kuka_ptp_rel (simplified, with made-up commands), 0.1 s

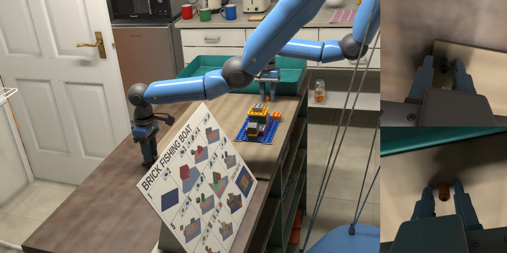R joints -24 15 82 0 -97 87, 489 -33 893, 0 0 -100, -89 -45 0, 30. L joints 39 35 51 0 -86 -12, 511 561 897, 0 0 -100, 45 -89 0, 30. Torso joints 793. Base. Camera -580 1247 1657, 69 -55 -46, -67 -74 -11

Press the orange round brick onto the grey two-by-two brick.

R: GRIP(0.0)
L: PTP_REL {A1 0.03, A2 -0.02, A3 -0.03, A4 0.00, A5 0.05, A6 -0.03}
L: GRIP(0.0)
